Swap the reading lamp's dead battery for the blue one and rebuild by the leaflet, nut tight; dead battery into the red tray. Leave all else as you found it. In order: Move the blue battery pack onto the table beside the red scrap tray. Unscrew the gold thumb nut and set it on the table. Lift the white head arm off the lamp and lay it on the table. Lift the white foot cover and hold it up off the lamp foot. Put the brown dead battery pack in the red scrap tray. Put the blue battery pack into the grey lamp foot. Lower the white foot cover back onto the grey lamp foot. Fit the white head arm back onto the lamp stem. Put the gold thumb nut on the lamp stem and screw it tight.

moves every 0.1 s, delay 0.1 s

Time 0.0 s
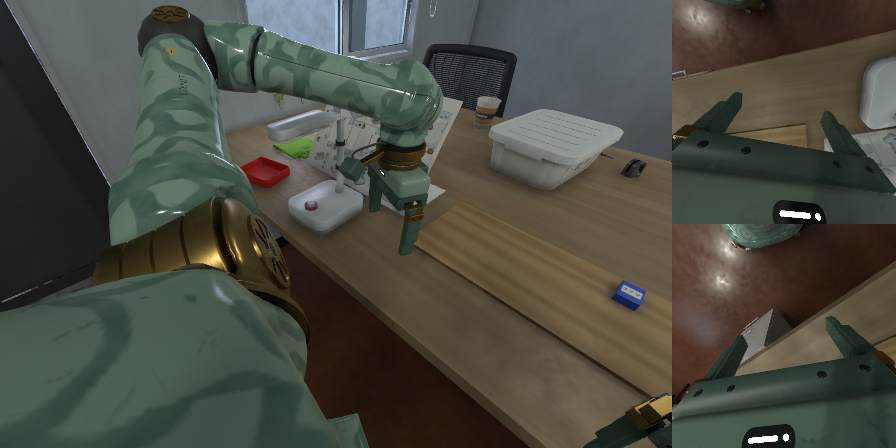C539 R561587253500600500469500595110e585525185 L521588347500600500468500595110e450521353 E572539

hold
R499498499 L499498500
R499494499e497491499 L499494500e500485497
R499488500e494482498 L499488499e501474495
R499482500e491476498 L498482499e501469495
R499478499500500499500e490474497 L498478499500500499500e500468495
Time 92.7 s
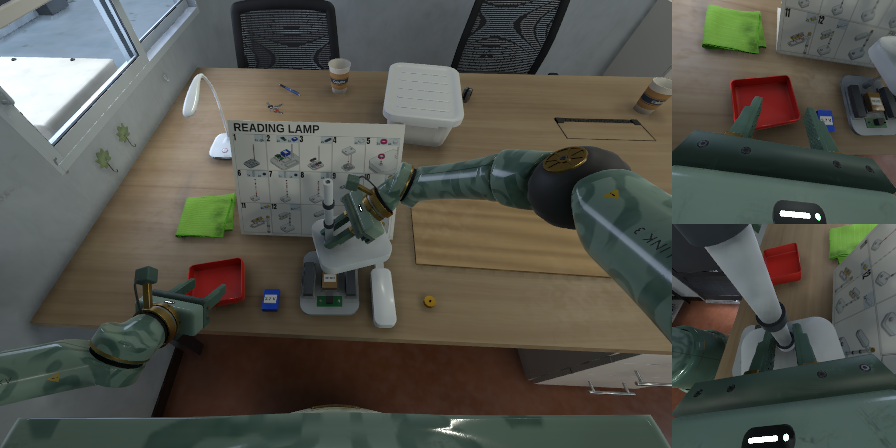C554 R492646338424561479474501597025e566565304 L429649313513564575598500482059e368575244 E500554

L539507501500496500497
L557510502500495500500
L563511502500494500495
L567511501500494500500
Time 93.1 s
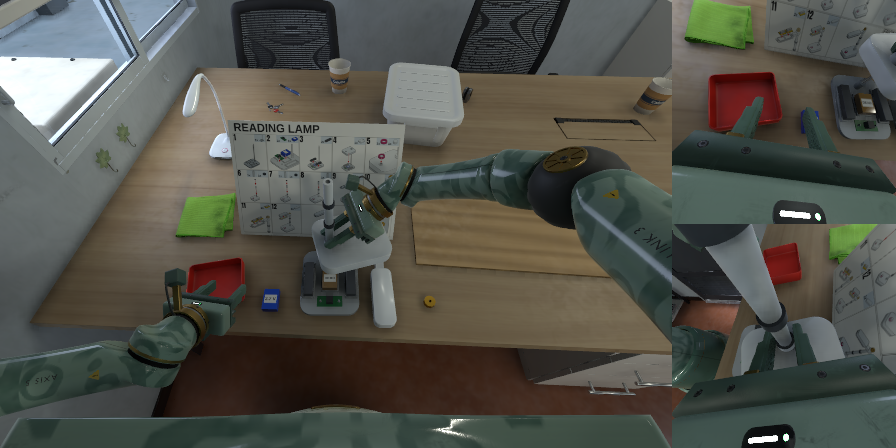C554 R492646338424561479474501597025e566565304 L443652314510564576599500487056e376587247 E500554

L567511501500494500500
L566510502501494500500
L563510503501494500500e565533507
L557507505
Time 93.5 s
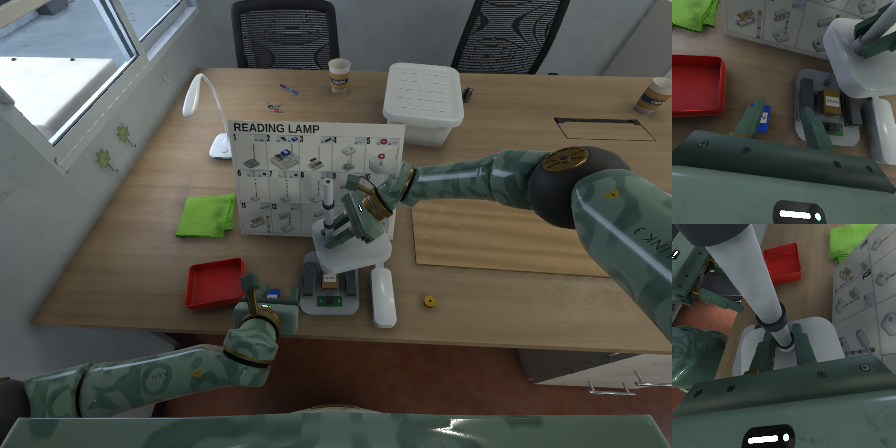C554 R492646338424561479474501597025e566565304 L470657314503564577600501496052e401607251 E500554

L548505506500499499497
L535503505
L524501504
L515501503
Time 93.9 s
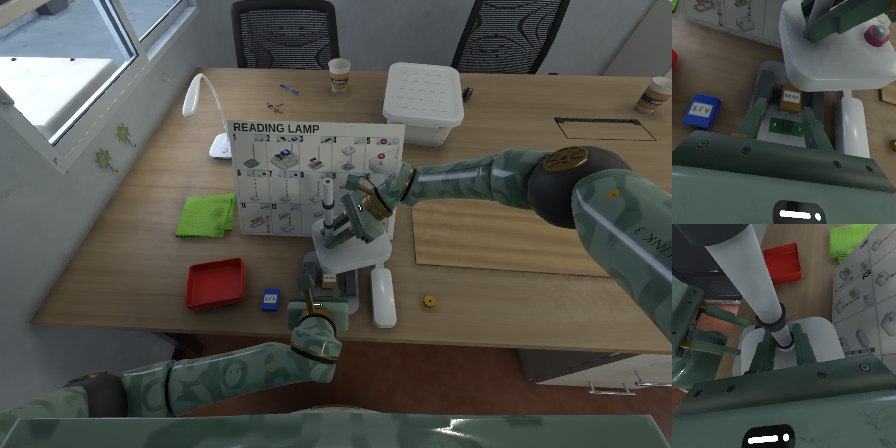C554 R492646338424561479474500597025e566565304 L490660316500564577600500500049e422614254 E500554

L509500501
L504500500
hold
hold
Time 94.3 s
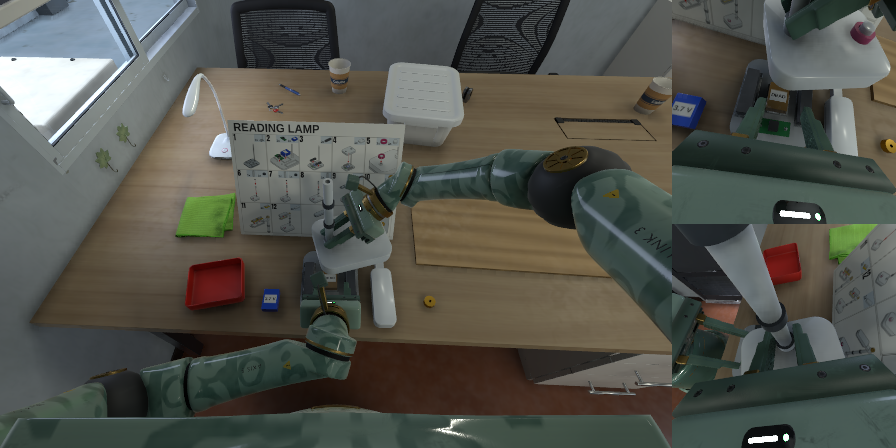C554 R492646338424561479474500597025e566565304 L495660317501564577600500499049e426615255 E500554

hold
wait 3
L497506508500499500500
L494513515500498500500
L495516518
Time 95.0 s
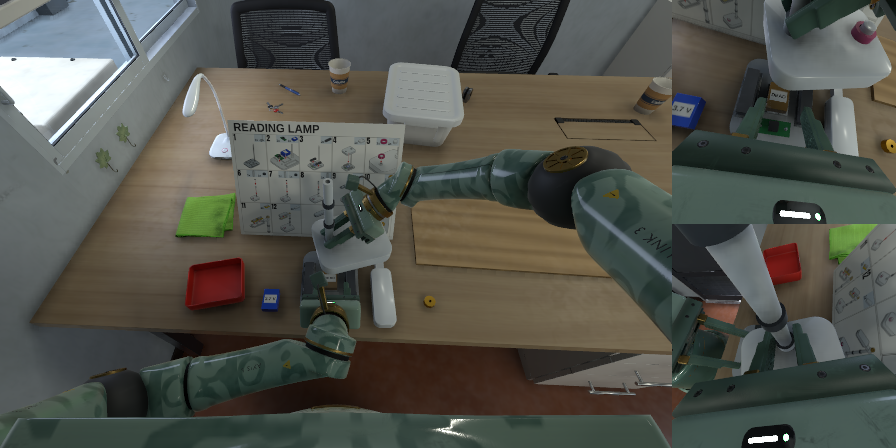C554 R492646338424561479474500597025e566565304 L494661318500564577600500500049e426615255 E500554

L497515516500499500497
L498512512500500500497
L499508509
L500505506
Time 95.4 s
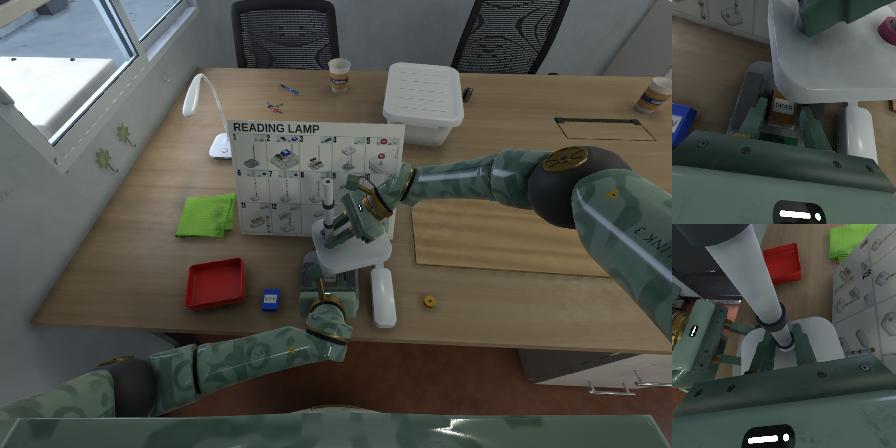C554 R492646338424561479474500597025e566565304 L493667325499564577600500502046e428613259 E500554

L501503503
L500502501
hold
hold
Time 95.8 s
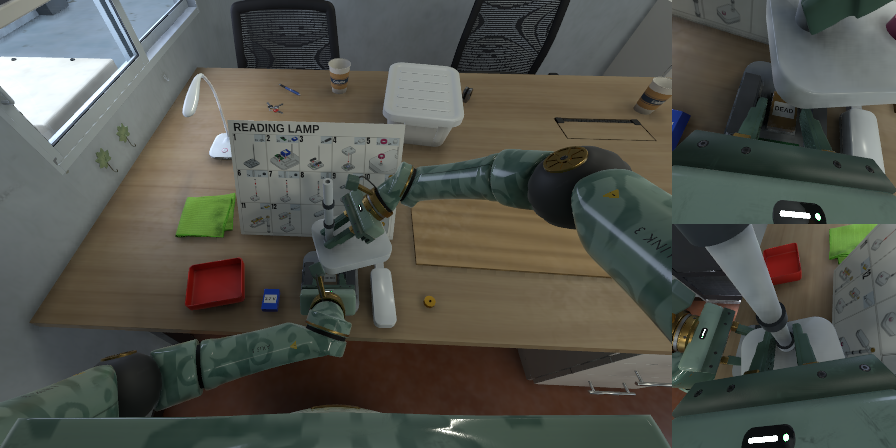C554 R492646338424561479474500597025e566565304 L493669327499564577600500501046e428613260 E500554

L500499500500500500483
hold
hold
hold
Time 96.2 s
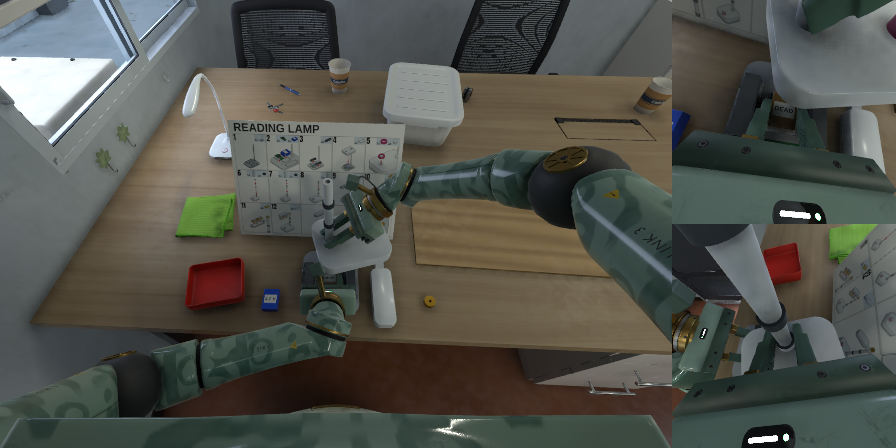C554 R492646338424561479474500597025e566565304 L493669327499564577600500501035e428613260 E500554

L500500500500500500492
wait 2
L500494499
L499489497
L498485488
L495483478
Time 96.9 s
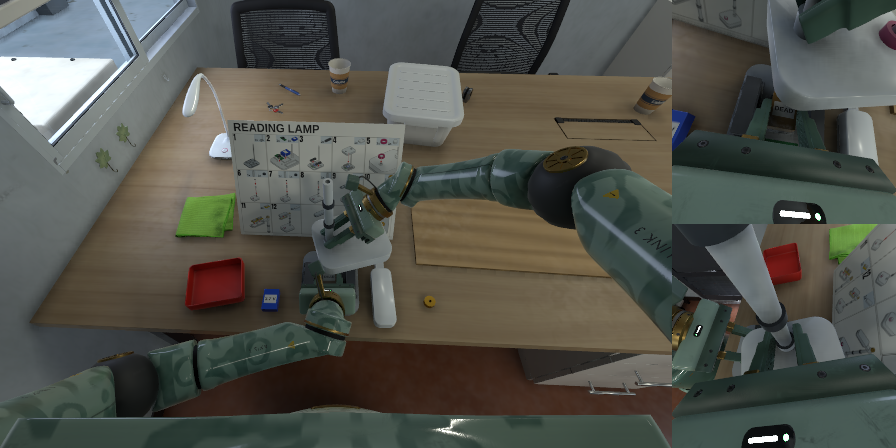C554 R492646338424561479474500597025e566565304 L492666326499564577600500501035e428613260 E500554

L479484475
L459487480e458494486
L443492489500498500500e449487489
L436496498500496500500e448483491
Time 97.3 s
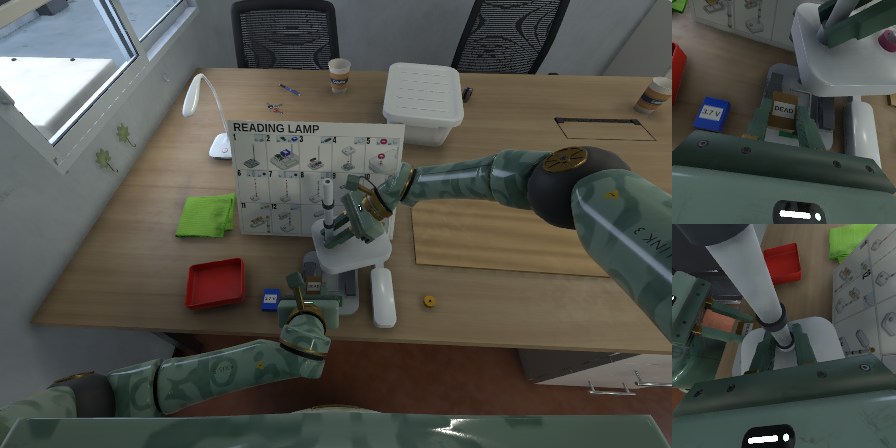C554 R492646338424561479474500597025e566565304 L481660317499564577600500501035e417613253 E500554

L433499507500494500500e452479493
L433501511500494500500e456476495
L433502514500494501500e459474496
L434502513500494501500e463473496
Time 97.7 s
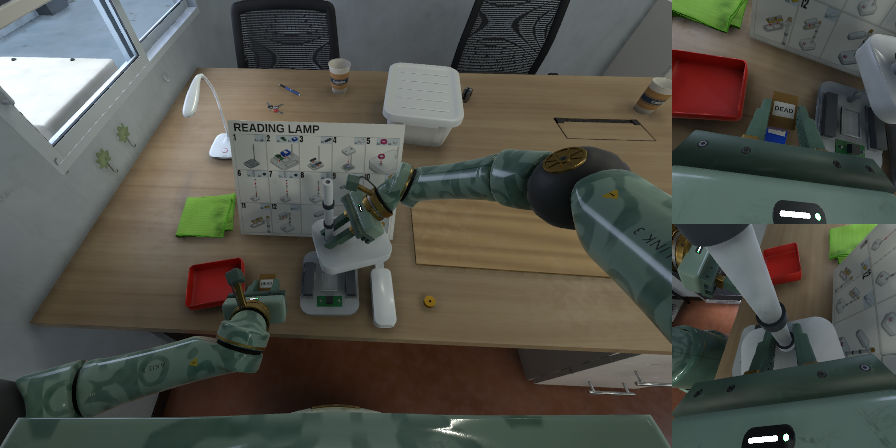C554 R492646338424561479474500597025e566565304 L454660320494564576600499509035e396604250 E500554

L439502512500494500500
L446502511500495500500
L461501508500496500500
L475500505500497501500
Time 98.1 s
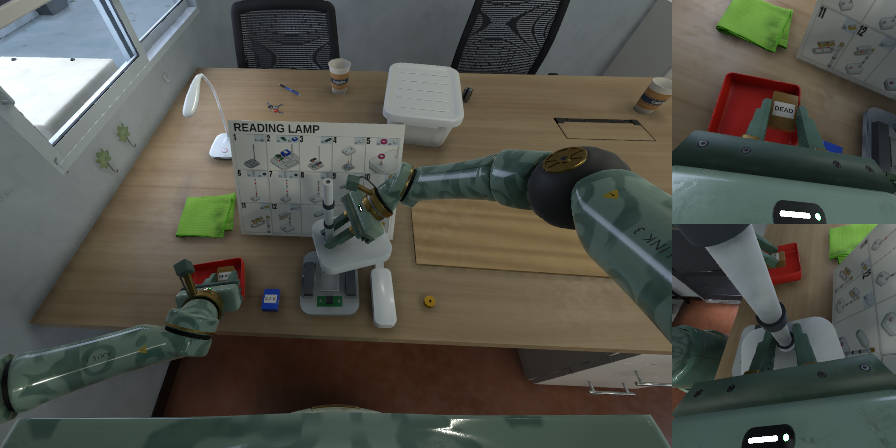C554 R492646338424561479474500597025e566565304 L430660325488564576599500516035e383594249 E500554

L486500502
L491500501500499500500
hold
L499500500
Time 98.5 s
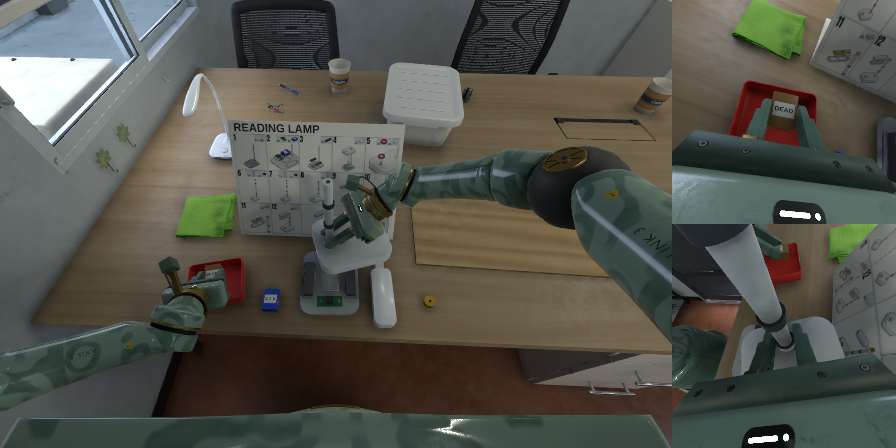C554 R492646338424561479474500597025e566565304 L424660326486564576598500518035e380591248 E500554

hold
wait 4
L499508499
L498517498
L498519498
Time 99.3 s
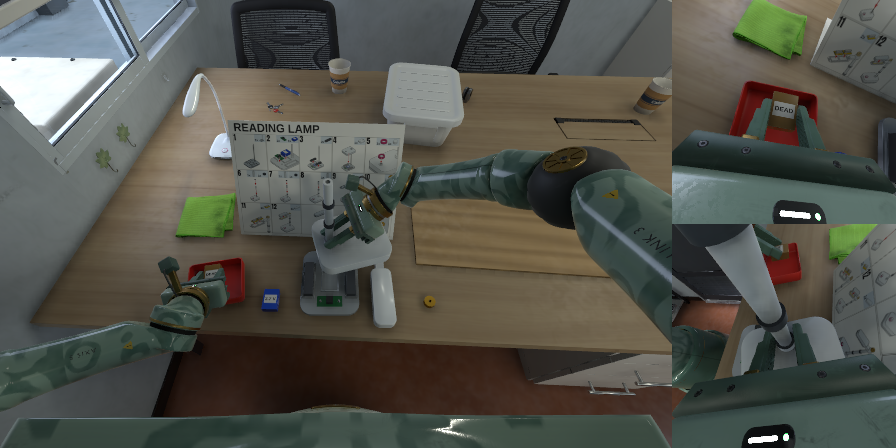C554 R492646338424561479474500597025e566565304 L424662326486564576598500518035e380591248 E500554

L499514499
L499509499
L500506499
L500503500
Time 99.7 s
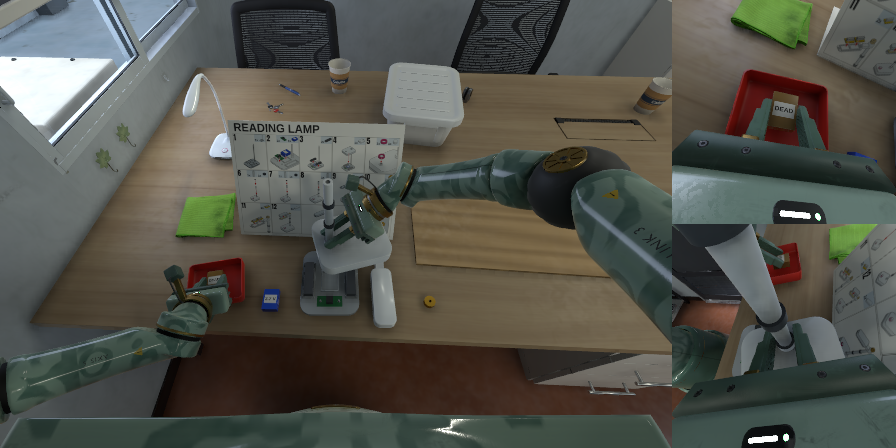C554 R492646338424561479474500597025e566565304 L423668325486564576598500519035e382594248 E500554

hold
hold
hold
L500500500
L500502500
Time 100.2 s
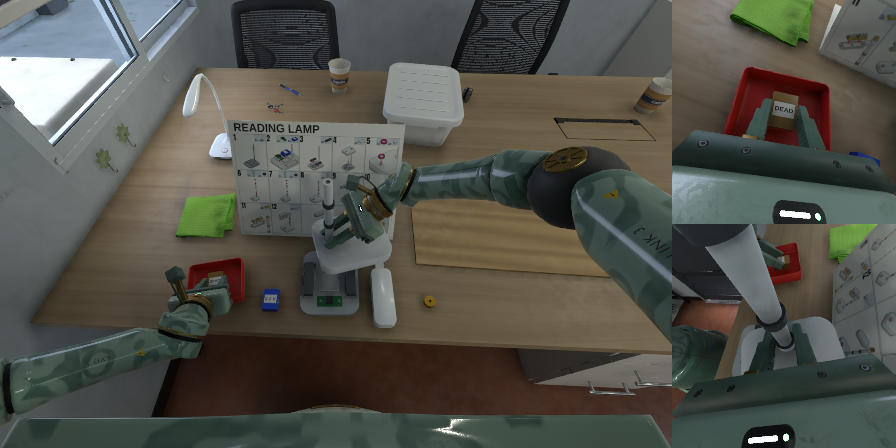C554 R492646338424561479474500597025e566565304 L423669325486564576598500519035e383594248 E500554

L500504500
L500505499
L500504499
R500499500500500500500 L500499500
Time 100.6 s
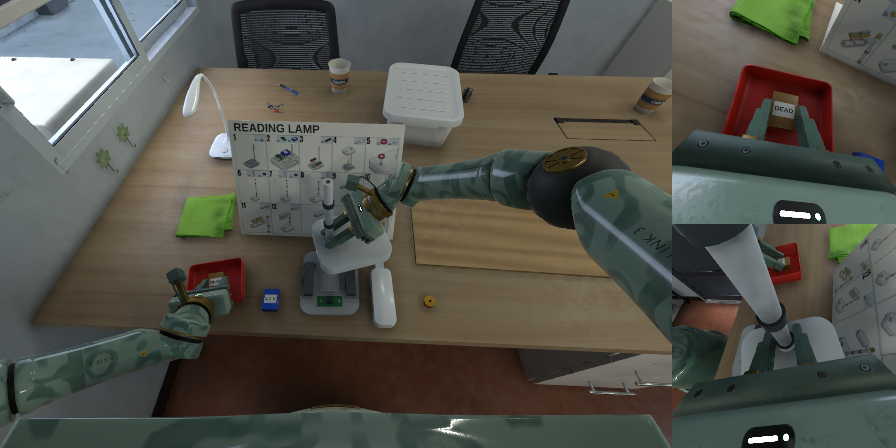C554 R492646338424561479474500597025e566565304 L423670325486563576598500519035e383595248 E500554

hold
hold
hold
hold
hold
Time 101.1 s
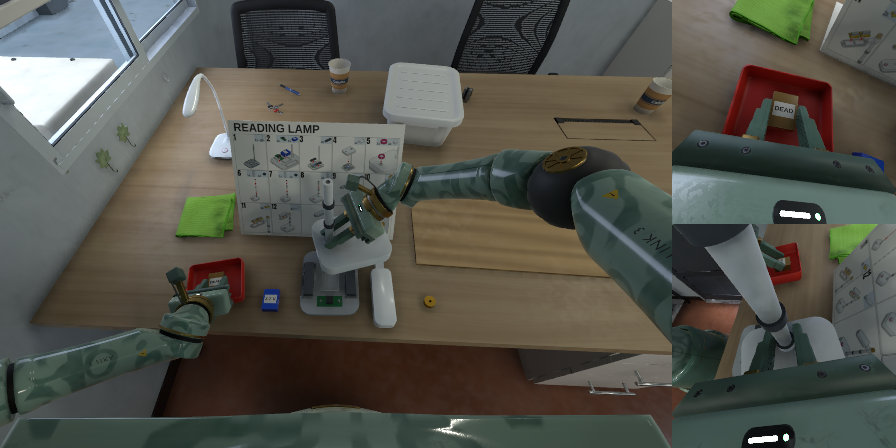C554 R492646338424561479474501597025e566565304 L423670325486564576598500519035e383594248 E500554

L500500499500500500515
hold
hold
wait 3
L501483497
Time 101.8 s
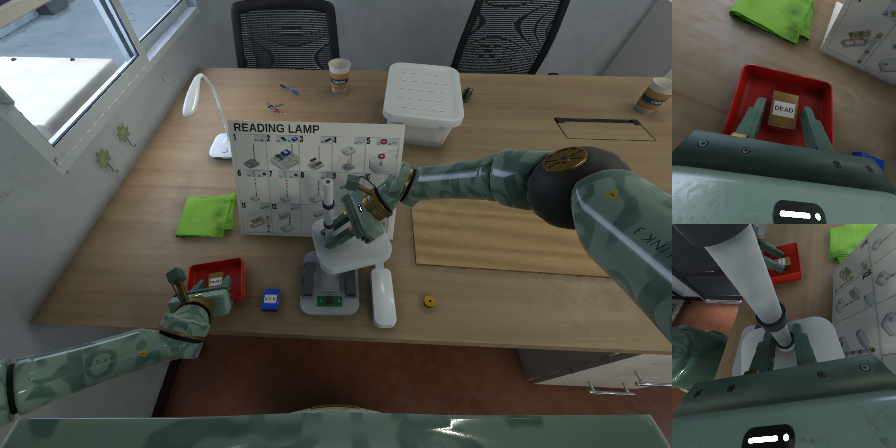C554 R492646338424561479474501597025e566565304 L423670325486564576598500519050e383594248 E500554

L503467492
L512462484500502500500
L524467476500504500500
L538478467500506500500
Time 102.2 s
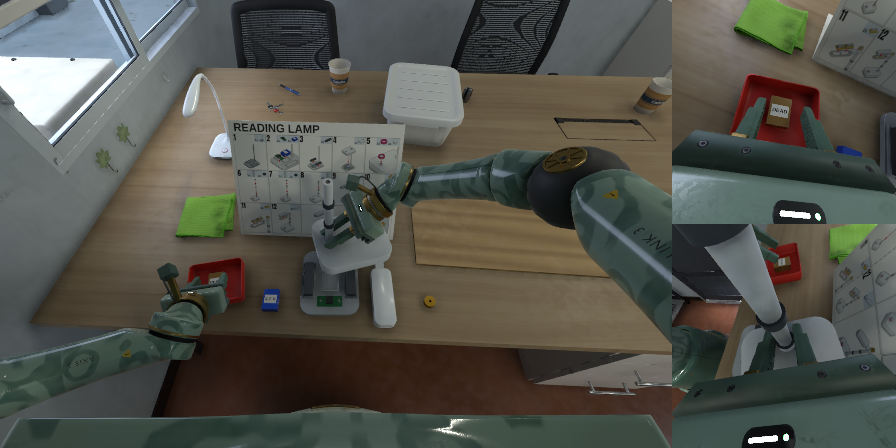C554 R492646338424561479474501597025e566565304 L425660322487564576598500517050e379591246 E500554

L548489462500507500500
L553496459500508500500
L552497461500508500500
L545502471500507500500
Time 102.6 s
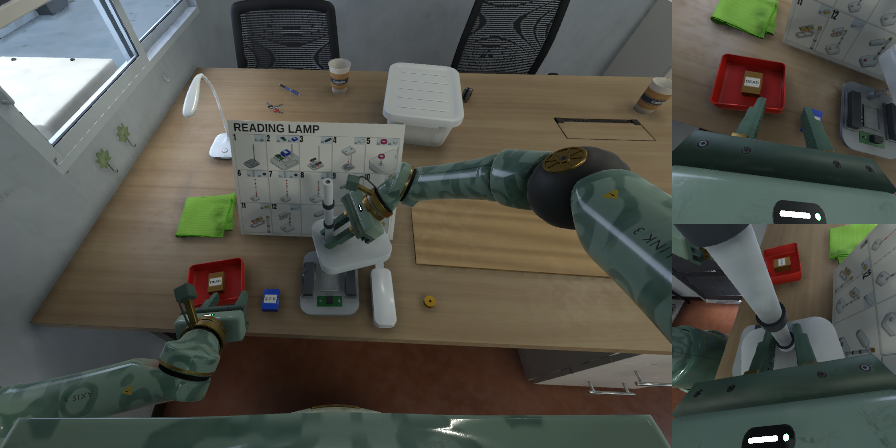C554 R492646338424561479474501597025e566565304 L443654307494564576600500508050e382596241 E500554

L535508484501505500500
L519511498501503500500e513510506
L507511506
L500509509
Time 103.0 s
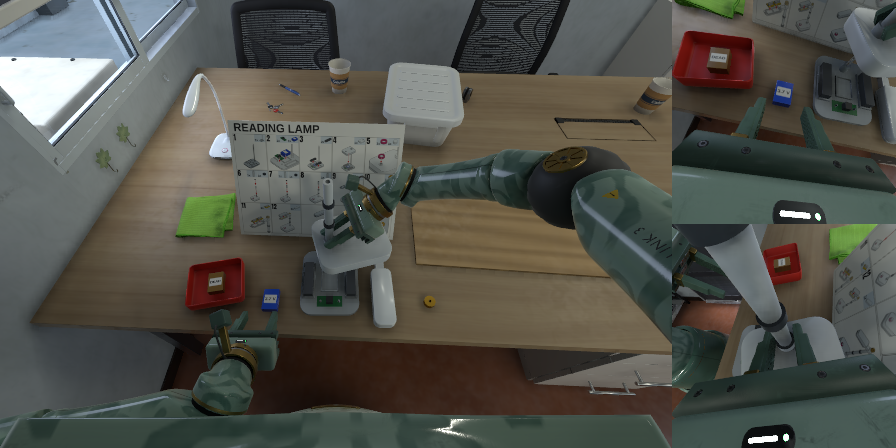C554 R492646338424561479474501597025e566565304 L458657300499564577600501500050e390603240 E500554

L500506506
hold
hold
hold
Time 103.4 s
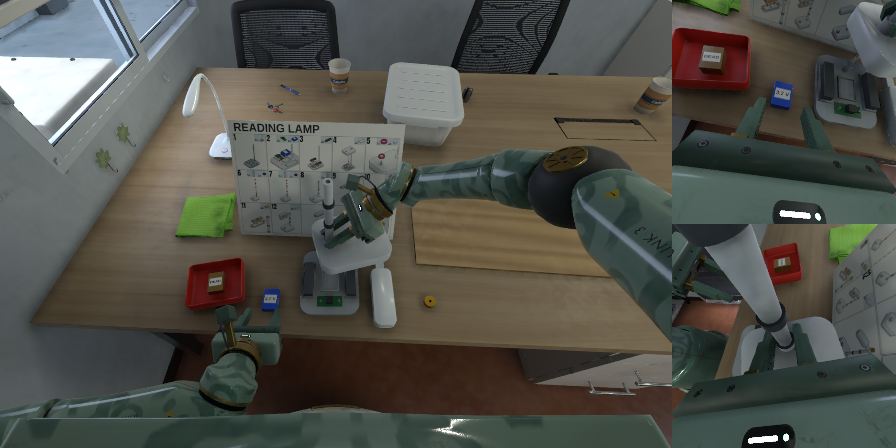C554 R492646338424561479474501597025e566565304 L458659302500564577600500500050e391603242 E500554

hold
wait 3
L499510510
L499519520
L500522524500501500500
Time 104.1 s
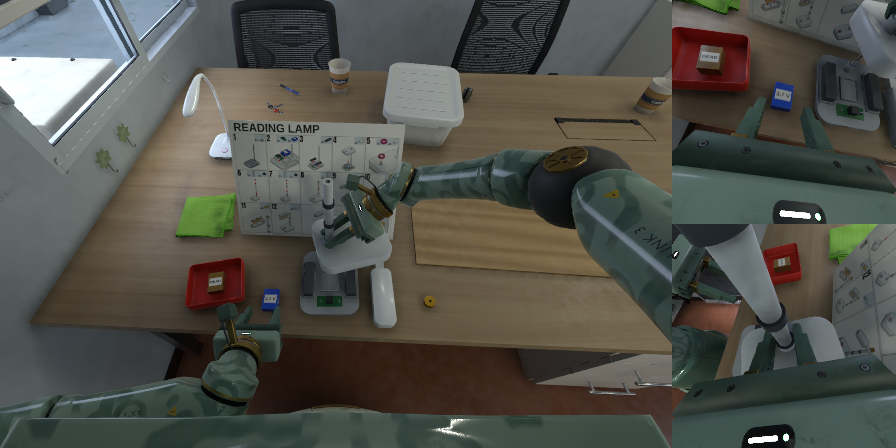C554 R492646338424561479474500597025e566565304 L458662305500564577600500500050e392604243 E500554

L500519521500501500497
L500515516
L500511511
L500507507
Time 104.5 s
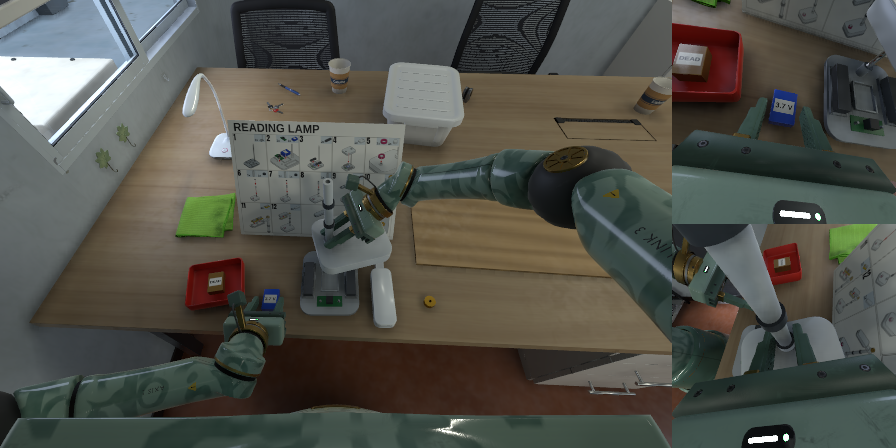C554 R492646338424561479474501597025e566565304 L458670313500564577600500499047e395605247 E500554

L500504504
L500502502
hold
hold
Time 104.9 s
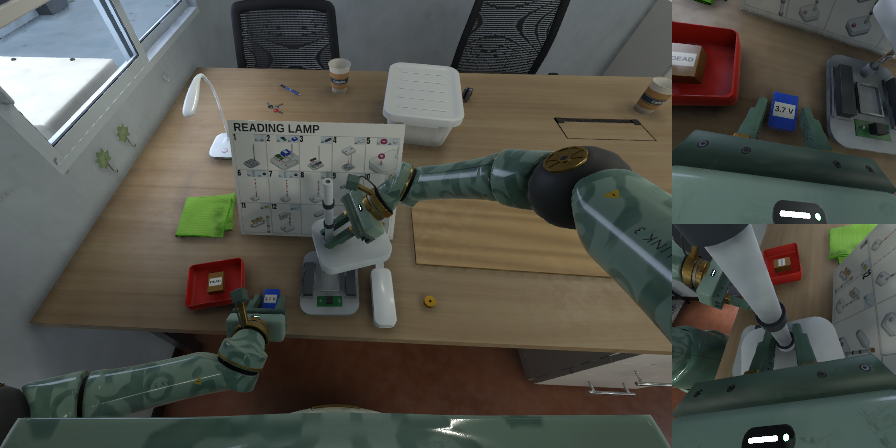C554 R492646338424561479474501597025e566565304 L458671315500564577600500499047e397605249 E500554

L500500499499500500482
hold
L500499500500500500500
hold
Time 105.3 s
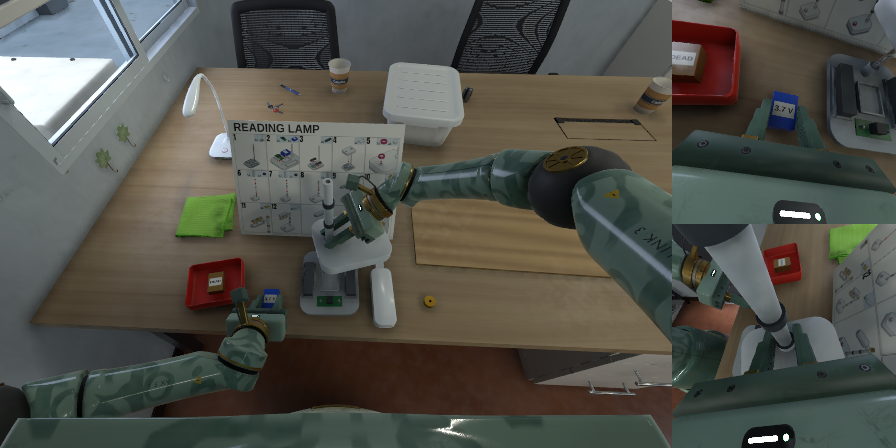C554 R492646338424561479474501597025e566565304 L458671315500564576600500499035e397605249 E500554

hold
L500500499500500500492
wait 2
L500499500
L500497500
L502484500
L507471500501500500500
L525469500503499503500
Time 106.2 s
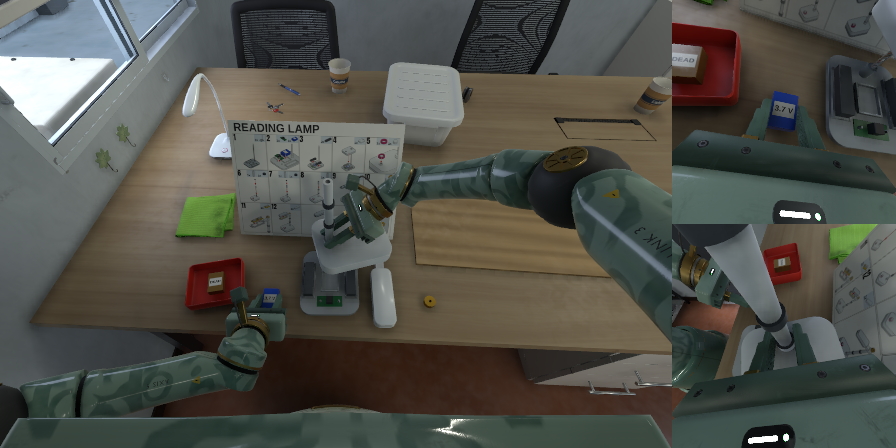C554 R492646338424561479474501597025e566565304 L458669315501565576600500499035e396605249 E500554

L544477501505498505500
L554487505506497506500
L552495510506498506500
L546502514506499505500e552512513
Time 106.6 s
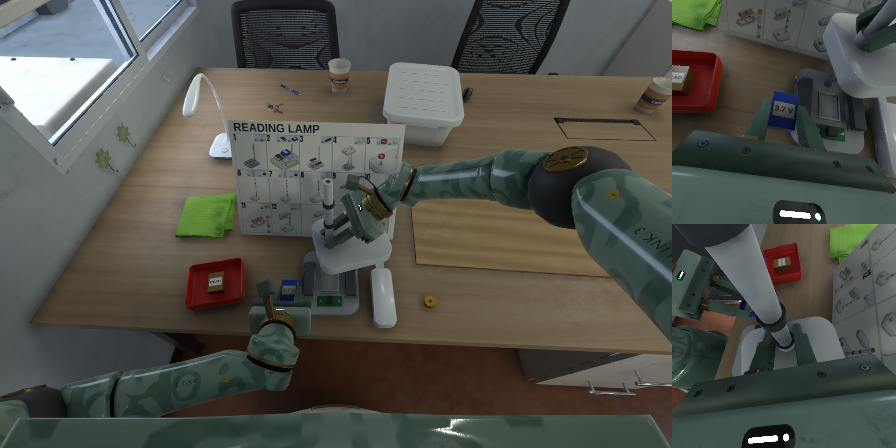C554 R492646338424561479474501597025e566565304 L473660316495560580600506502035e409611249 E500554

L540506516506500504500e545505515
L529506514504500503500
L520504510502500502500
L511503506501500501500
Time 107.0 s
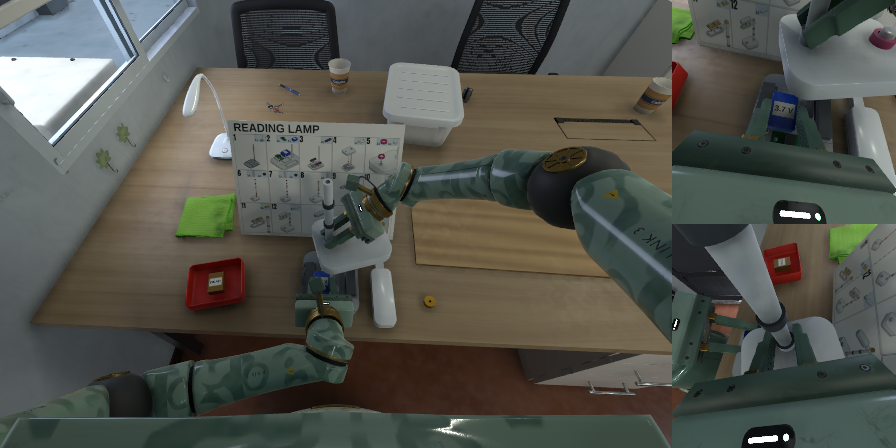C554 R492646338424561479474501597025e566565304 L489662322490554584599512504035e428615254 E500554

L507502503501501501500
hold
hold
L500499500
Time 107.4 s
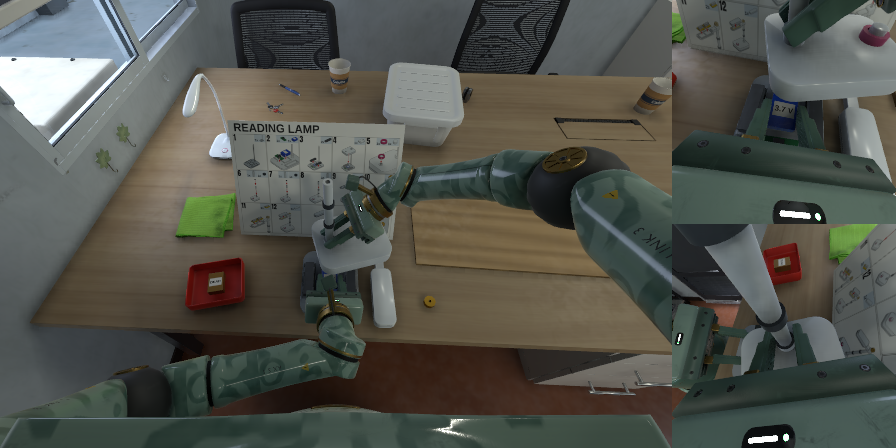C554 R492646338424561479474501597025e566565304 L493663323490553584599514503035e432615256 E500554

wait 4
L500500501
L500502503
L500503504
L500503504
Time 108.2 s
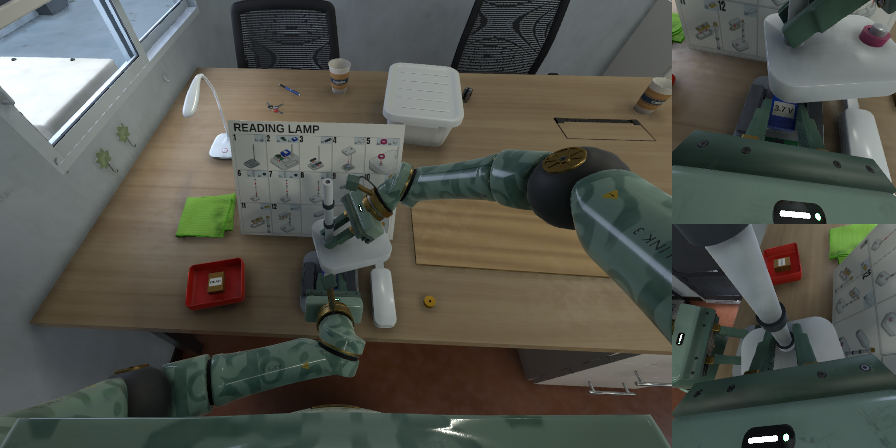C554 R492646338424561479474501597025e566565304 L493663324490553584599514503035e433615256 E500554

L499502504
L500502505
L500504504
L500504503
